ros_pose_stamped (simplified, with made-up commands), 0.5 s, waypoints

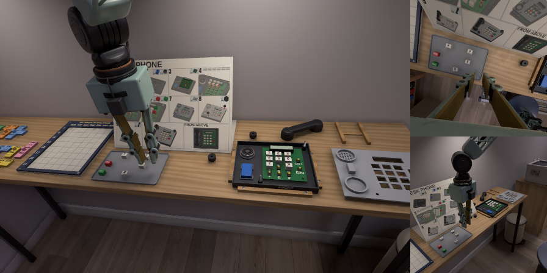R 778 -534 92, -2 0 -100, -99 -11 2, 26. Camera 480 -83 520, 21 -77 -61, -98 -18 -11
pose: {position: {x: 0.7785, y: -0.5340, z: 0.0918}, orientation: {x: 0.746, y: -0.666, z: -0.009, w: 0.006}}
gripper: {position: 0.0260}

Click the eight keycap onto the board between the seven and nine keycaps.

pose: {position: {x: 0.8676, y: -0.5243, z: 0.0663}, orientation: {x: 0.754, y: -0.657, z: 0.001, w: 0.002}}
